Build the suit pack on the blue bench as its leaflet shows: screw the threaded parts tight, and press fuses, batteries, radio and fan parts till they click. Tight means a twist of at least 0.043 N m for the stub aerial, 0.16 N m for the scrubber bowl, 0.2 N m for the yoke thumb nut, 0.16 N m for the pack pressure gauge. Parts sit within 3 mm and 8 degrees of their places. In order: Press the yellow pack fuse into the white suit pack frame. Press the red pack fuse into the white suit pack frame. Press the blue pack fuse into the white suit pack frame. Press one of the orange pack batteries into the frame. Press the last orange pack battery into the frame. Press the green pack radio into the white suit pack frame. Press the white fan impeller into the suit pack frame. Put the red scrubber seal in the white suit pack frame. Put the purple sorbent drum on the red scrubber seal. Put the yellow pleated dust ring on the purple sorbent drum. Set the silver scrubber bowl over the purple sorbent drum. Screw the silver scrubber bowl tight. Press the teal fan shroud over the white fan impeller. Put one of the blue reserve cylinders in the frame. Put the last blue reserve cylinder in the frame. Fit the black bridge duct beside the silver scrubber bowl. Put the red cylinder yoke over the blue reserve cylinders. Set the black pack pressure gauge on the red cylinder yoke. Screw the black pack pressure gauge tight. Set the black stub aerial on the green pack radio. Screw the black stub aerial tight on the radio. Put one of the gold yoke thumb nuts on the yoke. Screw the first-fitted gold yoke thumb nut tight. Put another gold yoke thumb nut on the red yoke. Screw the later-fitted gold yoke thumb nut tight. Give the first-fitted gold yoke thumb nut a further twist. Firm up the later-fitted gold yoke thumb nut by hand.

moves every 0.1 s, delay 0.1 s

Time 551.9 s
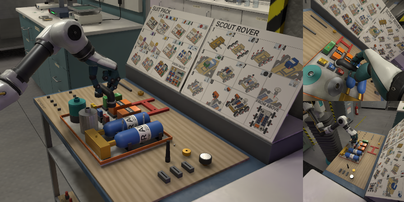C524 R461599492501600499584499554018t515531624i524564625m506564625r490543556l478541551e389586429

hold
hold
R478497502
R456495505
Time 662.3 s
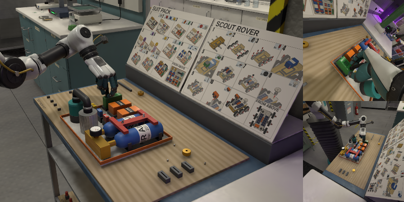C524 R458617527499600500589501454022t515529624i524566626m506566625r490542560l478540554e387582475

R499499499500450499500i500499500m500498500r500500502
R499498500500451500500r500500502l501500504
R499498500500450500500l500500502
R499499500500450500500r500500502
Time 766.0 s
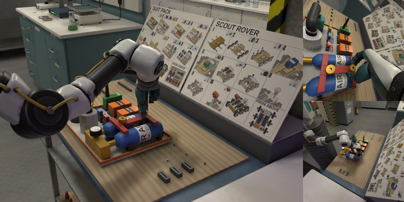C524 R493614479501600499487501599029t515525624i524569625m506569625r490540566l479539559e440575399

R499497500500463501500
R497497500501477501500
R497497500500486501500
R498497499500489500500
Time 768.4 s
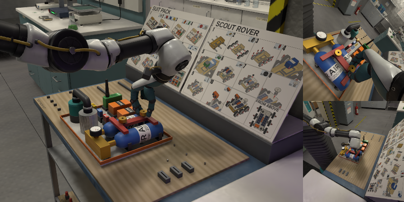C524 R493613479500600500422500563021t515526625i524562626m506563626r490540566l479539559e448549427

R499498499500516500500t501514496i499495498m500491497r500500497l500501498
R498498498500518500500t502521494i498491497m500488496l501500497
R498498498500519500500i498491497m499488495r500500497l501501497
R498498499500519500500r500500497l501501497
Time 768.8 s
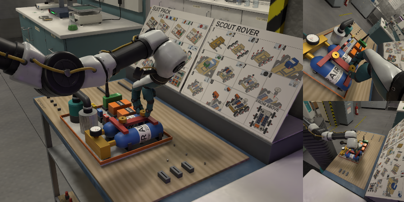C524 R493613479500600500438500579017t515530624i524561625m507563626r490540563l479539557e447560418

R498498499500523500500m499487495r500500497
R499498499500534500500r500500497l500500498
R498498499500543500500r500500497l500500498
R498498498500547500500
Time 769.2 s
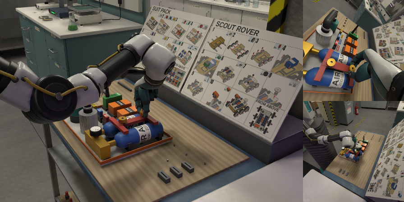C524 R493613479500600499476501597017t515530624i524561625m506562626r490540560l479540554e444570406

R498498499500548500500r500501497l500501498
R498499499500549499500
R498499499500552499500
R498498499500553499500t502517494m500486494r499501499l500501499
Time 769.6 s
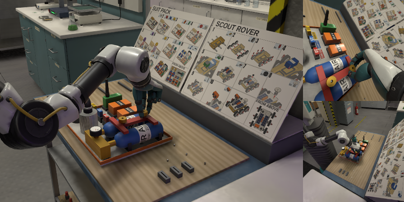C524 R493613479499600500545500589017t515530624i524562625m506563626r491541557l479541552e434580397

R498498499499554500500
R498499499499555500500
R498499499499555499500r500502499
R498498499499555500500
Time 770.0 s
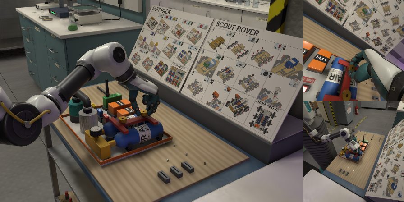C524 R493614479500600501598500521017t516530624i524562625m507562626r490542556l478542551e419585413

R498498499499555500500
R498498500498554500500
R497498500498553500500
R497498500499547500500
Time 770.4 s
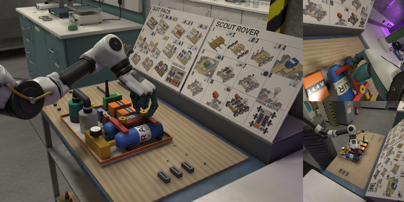C524 R493614479500600501583500444017t516529624i524561625m507562626r490543556l478542551e419574432

R498498499499536500500
R498498500500529500500
R498498500500526500500t500513497i499495499m499490496
R498498499500522500500t500514496i499495498
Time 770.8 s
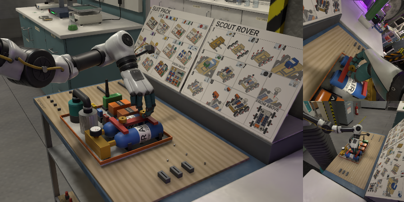C524 R493614479500600500548500413017t516529624i524561625m507562626r490543556l478542551e425559443

R498498499500512500500t500516496i499494498m499489495
Rt500516495
hold
Rt501517495m499488495
Rt500510497i499496499m499493497
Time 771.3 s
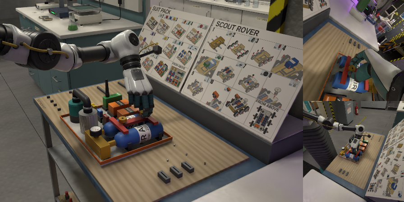C524 R493614479500600500539500408017t516529624i524561625m507562626r490543556l478542551e426554446

R498498500500499500500t500502500i500499500m500499500
Rt500498500i500502500m500502500
R497498499500498500500t500496500i500504500m501504500
R498498499500494500500t500494500i500506500m500507500r500499501l500499501
R499498499500484500500t500496500i499507500m500507499r500499502l500500503
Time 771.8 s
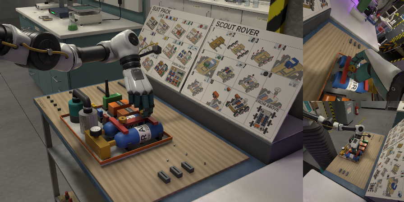C524 R493614479500600500541500409022t516527624i524564625m507564626r490543556l478542551e426555446

R499497499500475500500t500499500i499504500m500504499r500498506l500499504
R498498499500472500500m500501500r500499504
R498498499500466499500m500499500r500499507l501498505
R499499500501457499500r500499505l501498503
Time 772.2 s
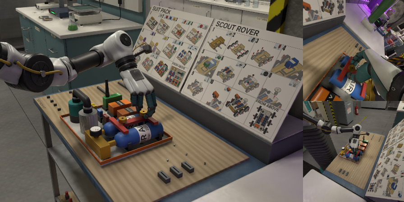C524 R493614479499600500567500425031t516524624i523570625m507570625r490541561l478541555e422567438

R499499499500450500500r500499503l501499503
R499498499500447500500r500500502
R498498499500446500500r500500501l500500501
R499498499500445500500l500500501
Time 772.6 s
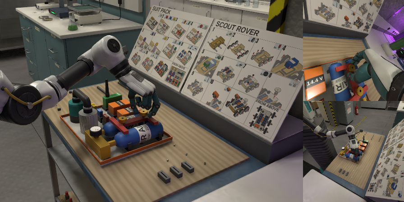C524 R493614479500600500599500486031t516524624i523570625m507569625r490540565l479539559e418582422

R499498500501445500500
R499498501501445500500
R499498500501446500500
R499498500501447501500
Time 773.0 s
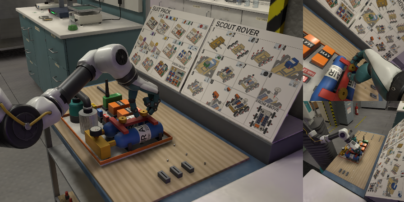C524 R493614479500600499578500562031t516524624i523570625m507569625r490540566l479539560e425585404

R499498500500449501500
R499497500500451501500
R499497500501452501500
R500497500501452502500
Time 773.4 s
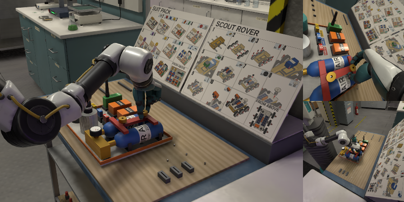C524 R493614479501600499514501599031t516524624i523570625m507569625r490540566l479539560e438578398

R500498500500454502500
R499497500500464501500
R498497500500478500500
R498497499500486500500
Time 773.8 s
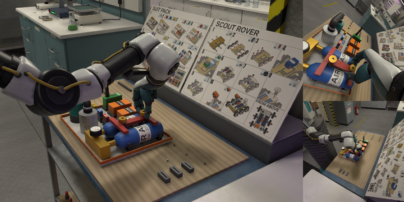C524 R493614479500600500452500588031t516524624i523570625m507569625r490540566l479539560e445566411

R498497499500489500500
R498497499500489500500
R498498499500489500500
R498498500500490500500
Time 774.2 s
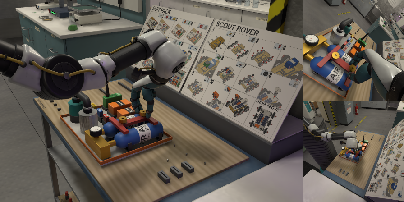C524 R493614479500600500434500576031t516524624i523570625m507569625r490540566l479539560e447559419

R498498500500490500500
R499498500500490500500
R499497499500489500500
R497497499500492500500
